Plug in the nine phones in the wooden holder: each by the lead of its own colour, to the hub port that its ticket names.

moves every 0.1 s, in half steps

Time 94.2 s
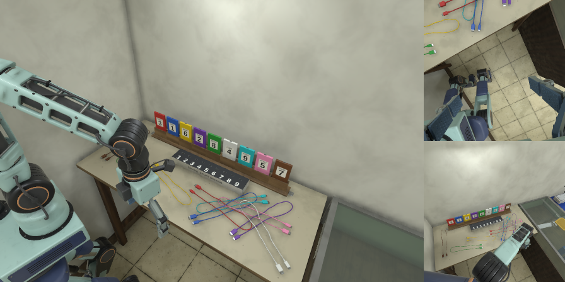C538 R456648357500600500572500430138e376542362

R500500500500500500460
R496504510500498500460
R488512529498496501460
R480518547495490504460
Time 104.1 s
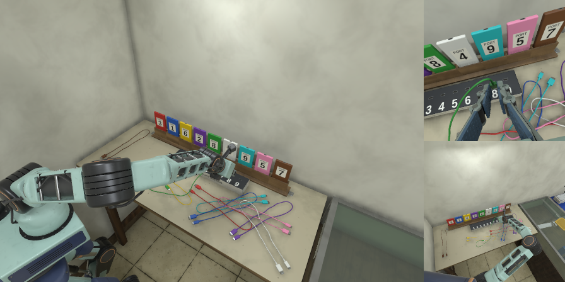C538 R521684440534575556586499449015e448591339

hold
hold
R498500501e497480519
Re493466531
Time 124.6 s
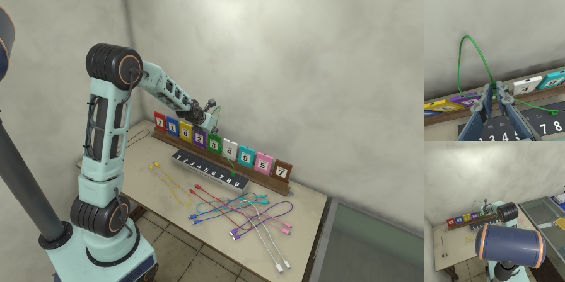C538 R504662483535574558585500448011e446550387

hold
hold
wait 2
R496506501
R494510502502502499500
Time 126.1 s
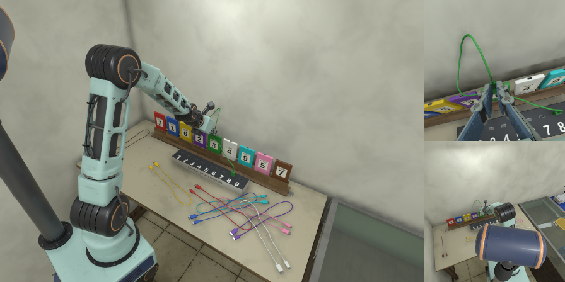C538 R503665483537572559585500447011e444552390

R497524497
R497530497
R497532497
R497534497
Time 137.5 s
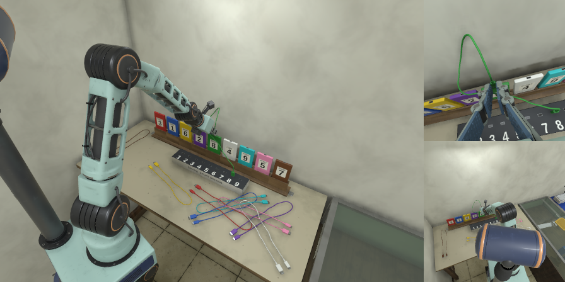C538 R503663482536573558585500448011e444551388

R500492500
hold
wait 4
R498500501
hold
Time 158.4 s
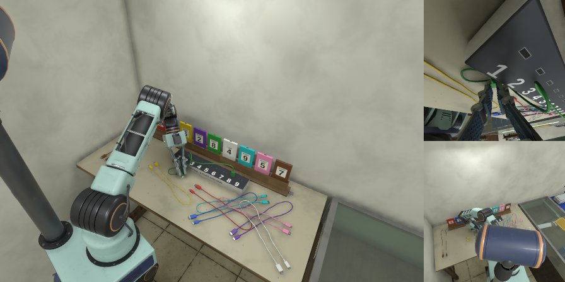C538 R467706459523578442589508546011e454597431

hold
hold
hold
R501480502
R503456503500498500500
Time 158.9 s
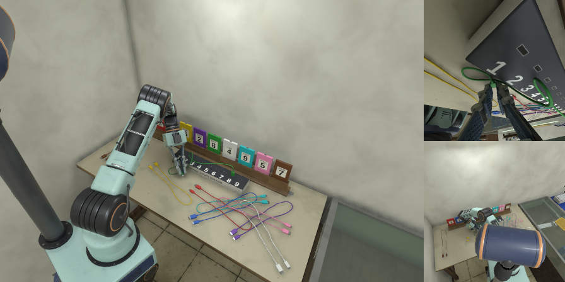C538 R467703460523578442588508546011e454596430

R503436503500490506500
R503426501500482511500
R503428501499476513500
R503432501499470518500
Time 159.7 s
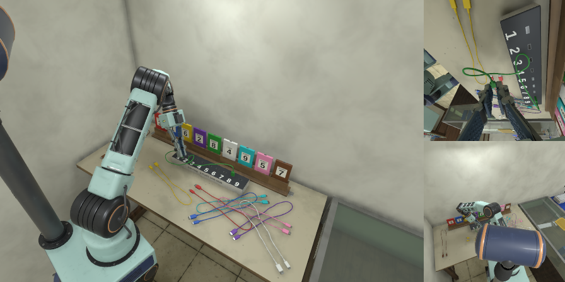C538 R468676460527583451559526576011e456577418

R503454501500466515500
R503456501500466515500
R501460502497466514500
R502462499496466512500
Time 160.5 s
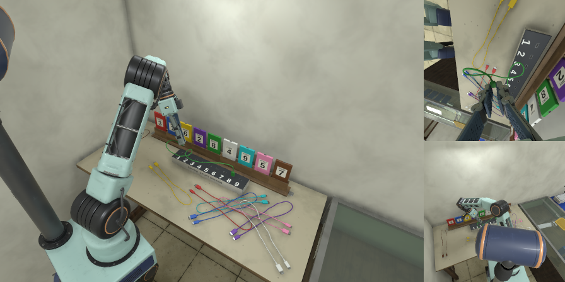C538 R469659461531588464506536593011e457564405

R503466503496464512500
R505466502496464510500
R505466502497464508500
R505468502497464508500
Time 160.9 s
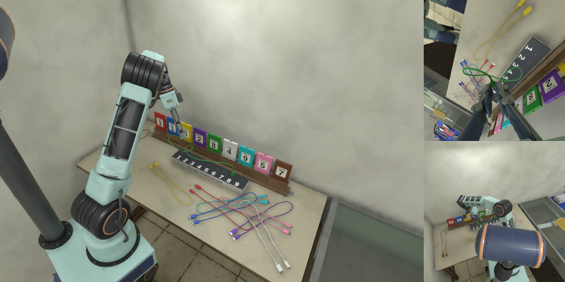C538 R470652461532590471478537590011e457560400

R505468502497464508500
R505470502497464508500
R505470502497464508500
R506470504495462509500
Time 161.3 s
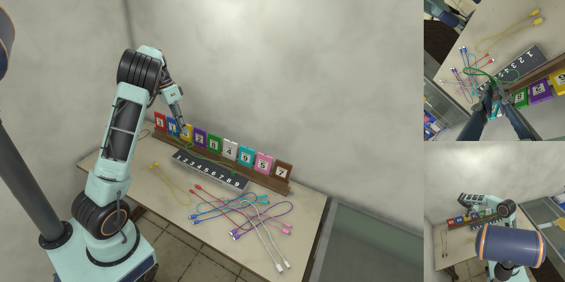C538 R471645462534591477452537579011e457557394

R506470504496464506500
R506470504496464506500
R508470503495462504500
R509472505495462504500e507492480
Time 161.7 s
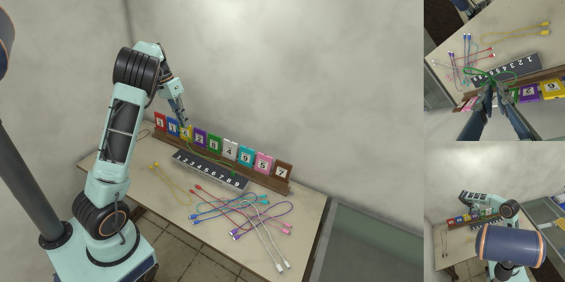C538 R473639463535592484430537561011e457554389

R509472505495464504500
R509474505495464504500
R509474505494464502500
R509474505494462502500
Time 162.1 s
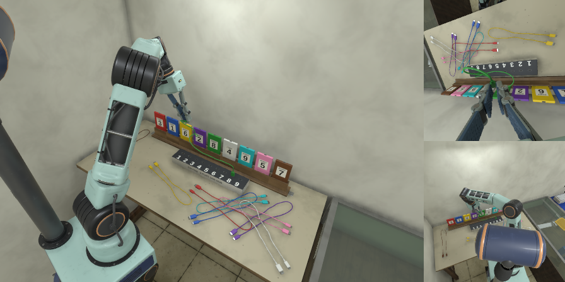C538 R475633464536593490415537538011e457552385

R509474507496464501500
R509474507496464500500
R511474506494462500500
R511476506494462500500
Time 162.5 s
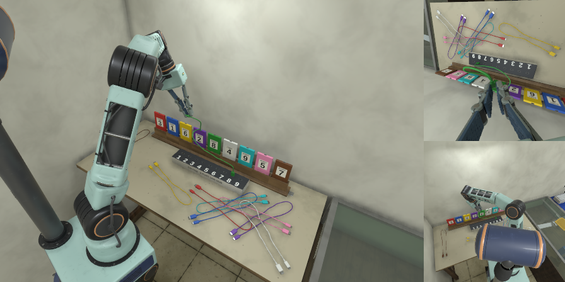C538 R477627465536593497407536511011e457551381

R514476507494464500500
R512476508495462498500
R514476507495464498500
R514476507494464496500
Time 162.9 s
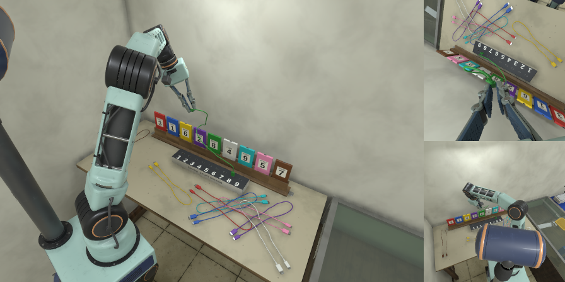C538 R480622467537593503409537483011e457550378

R514478509494464496500
R513478510492462497500
R514478509492464497500
R517480510494462496500
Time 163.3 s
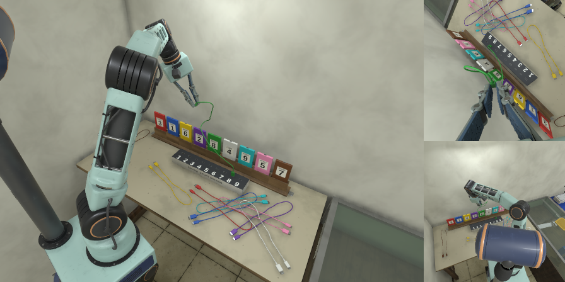C538 R483617469537592509418537457011e458549375

R517480510494464496500
R517478510493462494500
R518482512495464493500
R519482514495464493500
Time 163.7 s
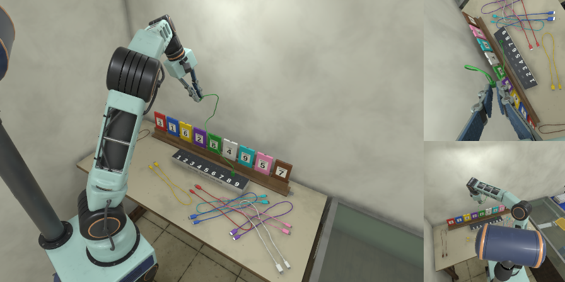C538 R487613472537591515435538434011e460549373

R520482513493464494500
R520484513494464491500
R523488514494464491500
R521488515494464491500
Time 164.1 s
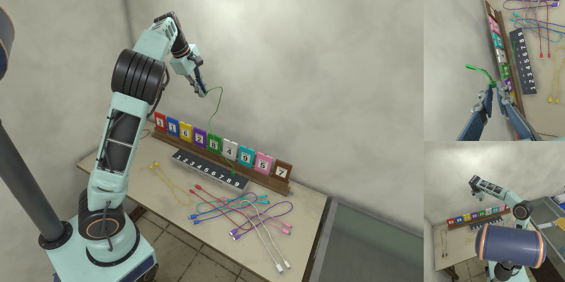C538 R491610475537590522458537417011e462550372

R526494516494464490500
R524500516496464489500
R524508516496464489500
R522514517496464489500
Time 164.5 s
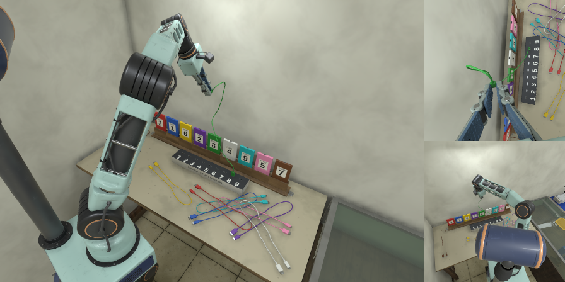C538 R496611479537589528485536408011e466551371

R519522514496464489500
R514526509495466487500
R514530507495466487500
R511532506496466484500
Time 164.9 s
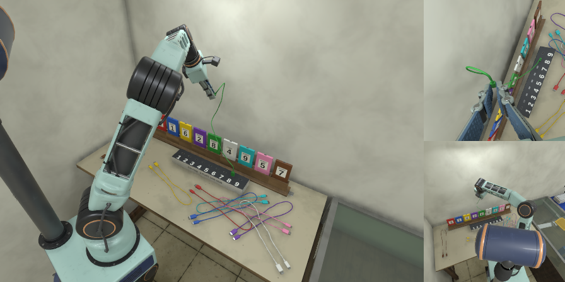C538 R500617481537586535513532406011e470553369

R509536505496466484500e521508483
R505534502496466484500e522508485
R505538502496466484500e517506484
R505540502496466484500e514504486
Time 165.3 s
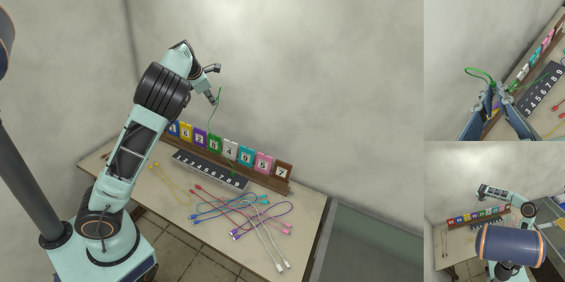C538 R501625482537583542540527412011e474554365

R503540503495468483500e512506487
R504544500497468482500e512506487
R502546499499468481500
R501548497498468479500
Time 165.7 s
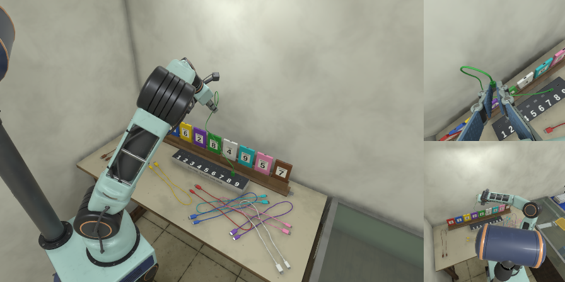C538 R502635482537578550564518425011e477555363

R500550500498470479500
R500556500497470477500
R501566497497470477500
R499572498497472477500
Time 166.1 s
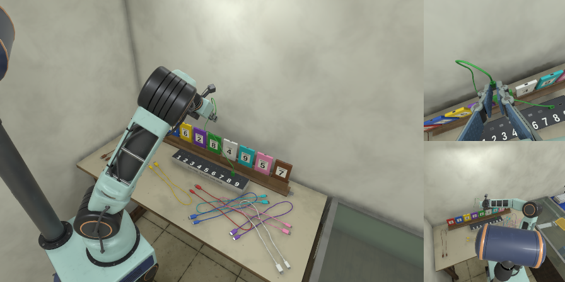C538 R502648482538573557581504441011e477555363

R499574498498480486500e525518520
R500568500499488492500e536528520
R502554499e535528516
R500536500
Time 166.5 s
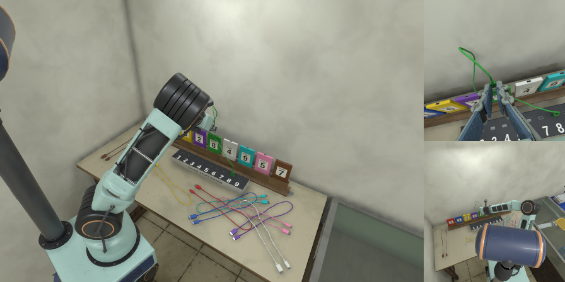C538 R502661482537571560585499448011e484560367

R500516500
R500506500
hold
hold
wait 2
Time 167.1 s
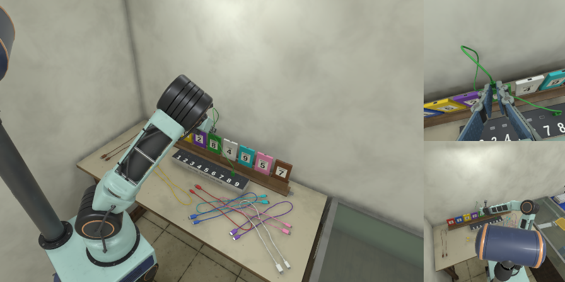C538 R502662482537571560585499448011e485562368

Re472482511
Re444466522
Re435464526
Re439472525
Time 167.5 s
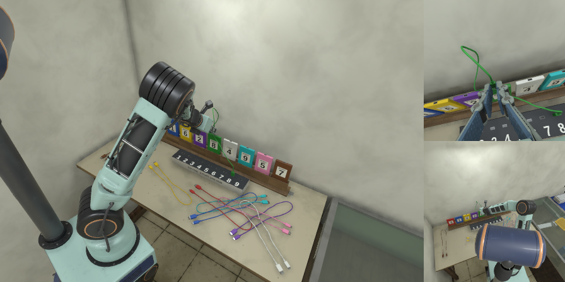C538 R502662482537571560585499448011e476556372

R499502498e443478525
Re449482523
Re452484521
R500500500e456488520
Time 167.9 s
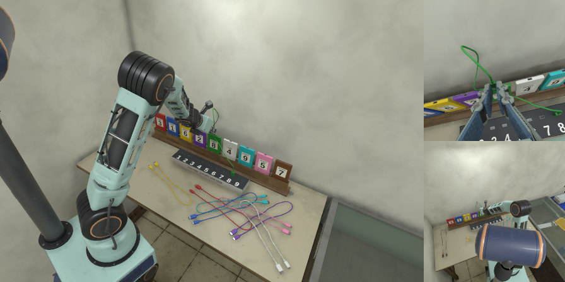C538 R502662482537570560585500448011e465552377

Re461490520
Re464492517
Re467494515
R499502498498500501500
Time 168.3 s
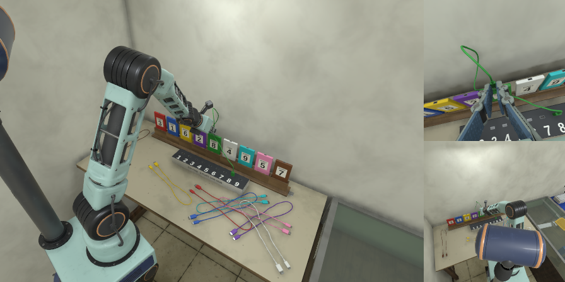C538 R502662482537570560585500448011e457551380

Re484498509
hold
hold
R500500500
hold
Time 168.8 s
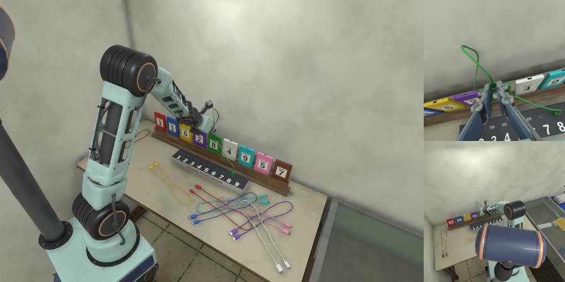C538 R502662482537571560585499448011e455550381

R503504501
R508512503
R509518505503502501500
R505516502
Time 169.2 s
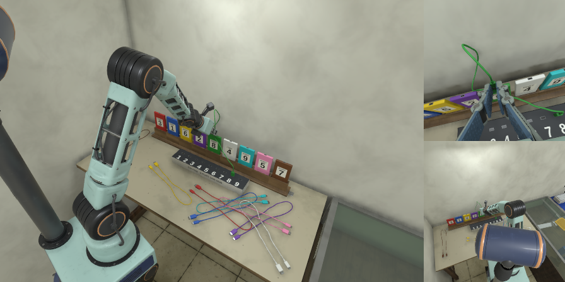C538 R503665482537571560585500447011e458552382

R502514499500500500500
R500512500
R500510500
R499508498
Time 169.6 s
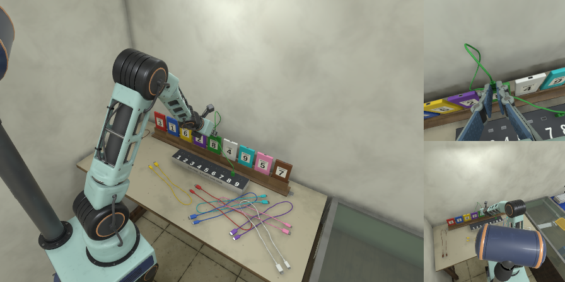C538 R504667482538570561585500447011e461553383

hold
hold
hold
R499512498
R499516498
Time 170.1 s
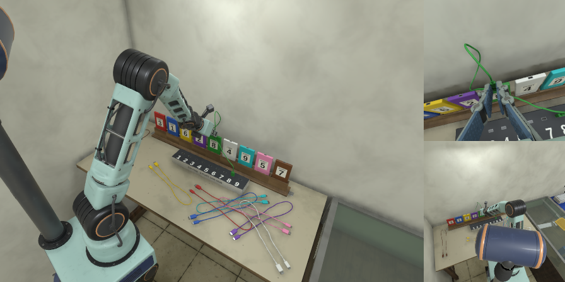C538 R503667483538570561585500447011e461553383

R499522498
R499528496
R499532496
R499534496
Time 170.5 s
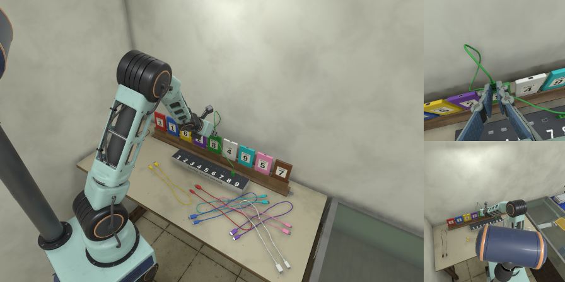C538 R503667483539568562585500447011e463554383

hold
R499532496
R499524496
R499516498
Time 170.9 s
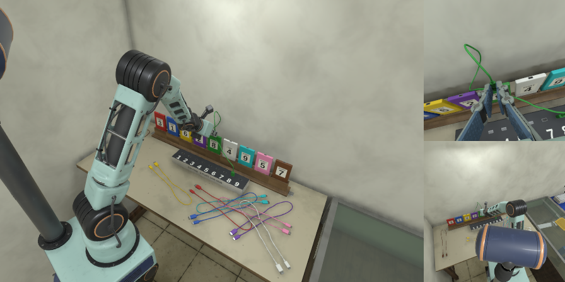C538 R503667482539569562585500447011e463553383

R499512498
R500508500
hold
R500506500
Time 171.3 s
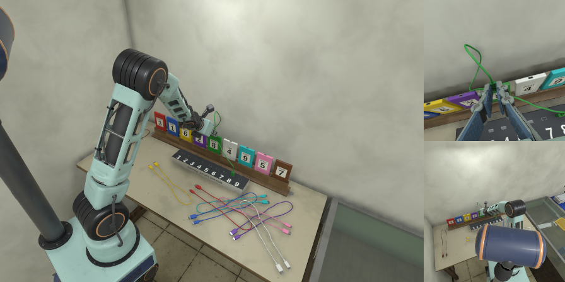C538 R504667483538570560585500447011e461553383

hold
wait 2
R499512498
R499518498
R499526496
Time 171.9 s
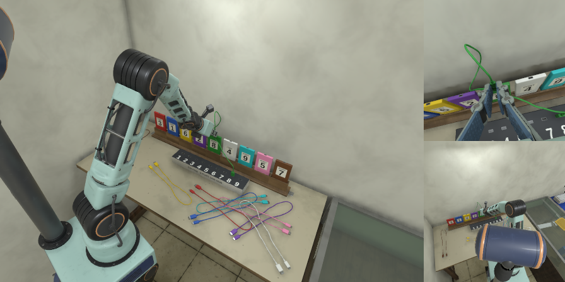C538 R504667483538569561585500447011e461553383

R498536494
R497538493
R495540493
R499540496
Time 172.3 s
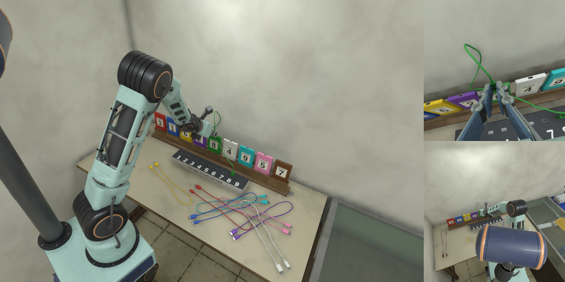C538 R503667482539567563585500447011e464554382

R500540500
hold
R498536494
R498526494
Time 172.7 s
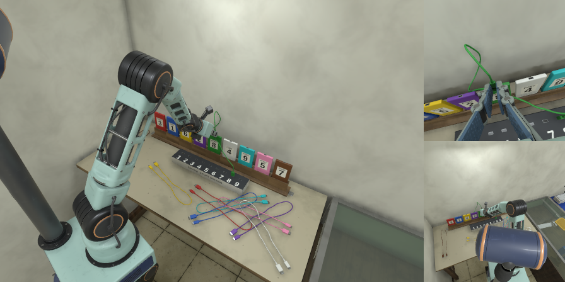C538 R504667483539567563585500447011e464554383

R499514496
R500508500
R500506500
R499504498
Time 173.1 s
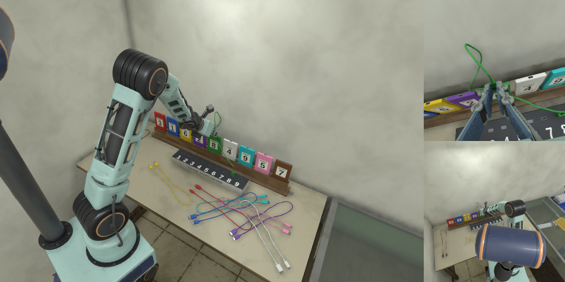C538 R503667482538570560585500447011e460553383

hold
R500504500
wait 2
R500498500
R500492500
